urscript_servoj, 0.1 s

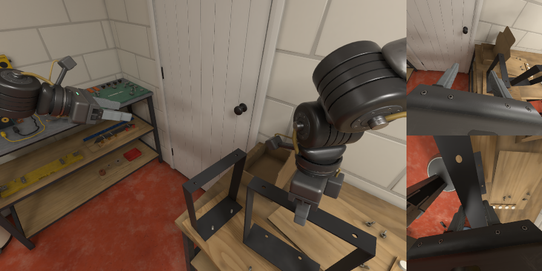R joints 129 16 -115 124 -65 30 -49, 406 -148 353, -6 -12 -99, 89 -46 0, 40. L joints 119 76 -103 121 -39 4 -76, 555 321 457, 66 -56 -50, -64 -77 0, 70. Torso joints 866. Base. Camera 137 16 726, 78 14 -60, 18 -98 0
servoj([2.2590, 0.2744, -2.0027, 2.1592, -1.1302, 0.5225, -0.8552]) # right
rq_move(163) # right
servoj([2.0783, 1.3219, -1.8021, 2.1183, -0.6853, 0.0633, -1.3332]) # left
rq_move(93) # left
set_torso([0.866])
set_base([0.000, 0.000, 0.0000])

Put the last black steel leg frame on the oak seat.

servoj([2.2716, 0.2646, -1.9971, 2.1721, -1.1319, 0.5144, -0.9925]) # right
rq_move(255) # right
servoj([2.0779, 1.3259, -1.8024, 2.1222, -0.6844, 0.0621, -1.3343]) # left
set_torso([0.867])
set_base([0.000, 0.000, 0.0003])
